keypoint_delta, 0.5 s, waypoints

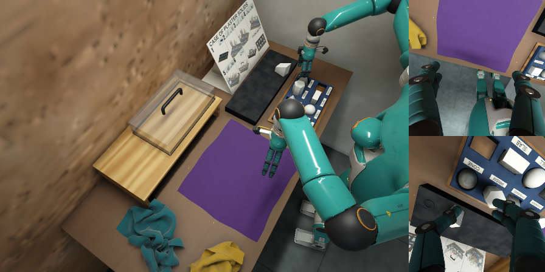R 427 983 945, -1 100 -2, -1 -2 -100, 56, tips 0 -37 146, 12 36 146, -12 36 147. L 200 824 419, 0 100 0, 35 0 94, 126, tips 0 75 145, 12 -74 147, -12 -74 147. Base. Camera 1121, -3 86 51, 100 4 0

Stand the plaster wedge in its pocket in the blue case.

R457498552544499495456500513t500500500i500501500m500500500 L500500500 B500500500
